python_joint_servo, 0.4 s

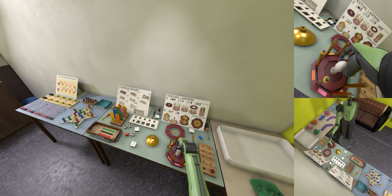R joints 9 5 91 -64 8, 543 -196 875, 0 0 -100, 99 -12 0, 14, tips -2 26 124, 31 66 126, 7 45 69, -10 42 62. Torso joints 837. Base. Camera 138 8 1609, 81 8 -58, 10 -99 0
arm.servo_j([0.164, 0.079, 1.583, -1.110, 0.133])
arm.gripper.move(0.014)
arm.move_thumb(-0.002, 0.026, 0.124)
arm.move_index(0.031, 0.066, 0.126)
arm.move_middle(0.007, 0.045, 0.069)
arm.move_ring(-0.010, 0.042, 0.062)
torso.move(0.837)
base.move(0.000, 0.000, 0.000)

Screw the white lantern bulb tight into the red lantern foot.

arm.gripper.move(0.000)
arm.move_thumb(0.012, 0.045, 0.122)
arm.move_index(0.023, 0.046, 0.120)
